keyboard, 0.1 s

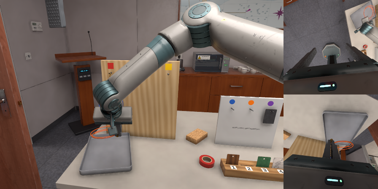R -100 377 637, 0 82 57, -100 0 0, 4. L -151 -25 221, 0 100 0, 34 0 94, 128. Camera 521, 0 32 95, 100 1 0

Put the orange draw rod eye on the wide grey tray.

R> f1 x3 L> f1
